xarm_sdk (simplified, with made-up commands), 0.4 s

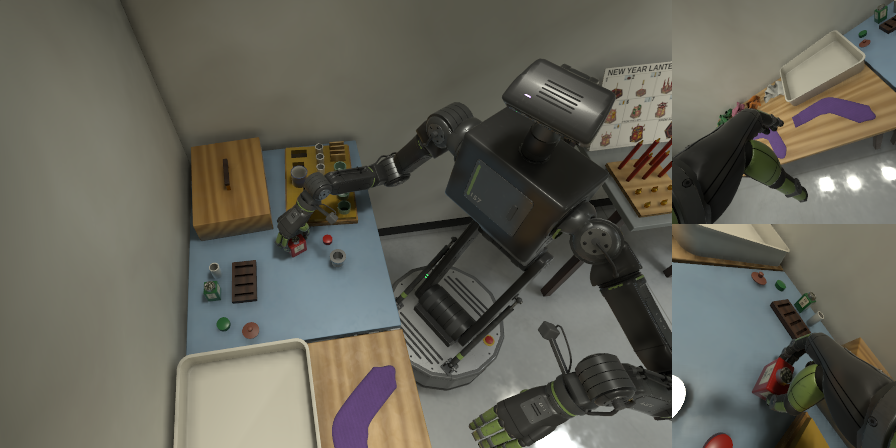R 455 -379 56, 1 0 -100, 100 -5 1, 51, tips 16 10 124, 23 76 126, 6 76 125, -10 40 63, -21 40 56. L 435 338 344, -1 1 -100, -96 29 1, 96, tips 15 12 123, 21 -106 124, 4 -106 125, -13 -107 122, -28 -104 102. Base. Camera 773 257 1236, -33 -43 -84, -80 60 0
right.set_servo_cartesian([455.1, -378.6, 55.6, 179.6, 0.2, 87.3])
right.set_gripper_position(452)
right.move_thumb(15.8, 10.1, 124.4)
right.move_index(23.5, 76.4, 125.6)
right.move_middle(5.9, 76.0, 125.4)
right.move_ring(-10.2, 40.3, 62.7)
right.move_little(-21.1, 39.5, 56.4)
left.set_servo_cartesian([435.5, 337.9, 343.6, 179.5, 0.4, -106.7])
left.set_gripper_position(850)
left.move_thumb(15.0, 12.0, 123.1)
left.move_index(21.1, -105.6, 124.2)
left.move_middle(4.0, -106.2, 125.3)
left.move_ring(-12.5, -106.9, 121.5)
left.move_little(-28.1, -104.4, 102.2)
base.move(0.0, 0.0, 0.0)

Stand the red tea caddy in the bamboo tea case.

right.set_servo_cartesian([455.2, -379.6, 78.6, 179.6, 0.2, 87.3])
right.set_gripper_position(321)
right.move_thumb(16.5, 28.0, 122.6)
right.move_index(22.7, 66.4, 124.4)
right.move_middle(5.8, 64.9, 123.3)
right.move_ring(-10.2, 40.3, 59.2)
right.move_little(-21.0, 39.9, 53.2)
left.set_servo_cartesian([435.3, 337.9, 343.6, 179.5, 0.4, -106.7])
base.move(0.0, -0.1, 0.0)
